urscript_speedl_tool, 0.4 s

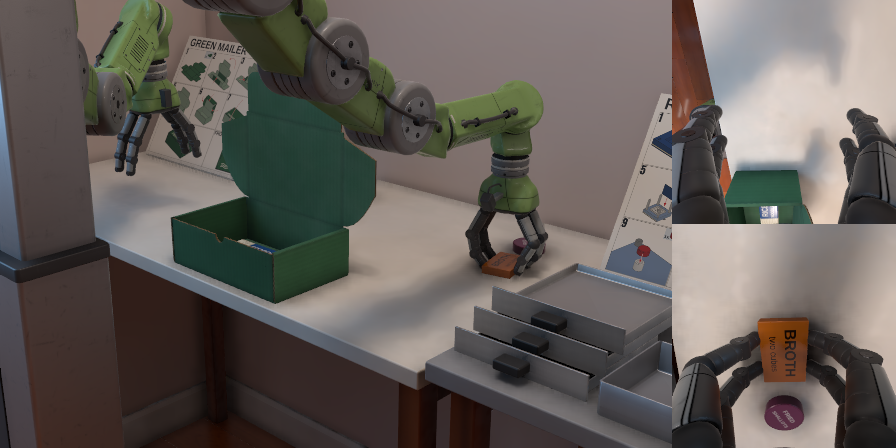R 274 579 1483, 0 100 0, -85 0 53, 44, tips 19 -30 146, 18 30 146, -18 30 146, -18 -30 146. L -332 470 1742, 2 100 2, 71 -3 71, 126, tips 19 74 147, 18 -73 147, -18 -74 147, -18 74 146. Base. Camera 1373, 0 33 95, 100 1 0

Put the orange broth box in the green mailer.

speedl(in_tool([0.005, 0.001, -0.031, 0.00, 0.00, -0.02]), a=5) # right
rq_move(196) # right
set_thumb([0.000, 0.000, 0.000]) # right
set_index([0.000, 0.000, 0.000]) # right
set_middle([0.000, 0.000, 0.000]) # right
set_ring([0.000, 0.000, 0.000]) # right
speedl(in_tool([0.000, 0.000, 0.000, 0.00, 0.00, 0.00]), a=5) # left
rq_move(0) # left
set_thumb([0.000, 0.000, 0.000]) # left
set_index([0.000, 0.000, 0.000]) # left
set_middle([0.000, 0.000, 0.000]) # left
set_ring([0.000, 0.000, 0.000]) # left
set_base([0.000, 0.000, 0.000])
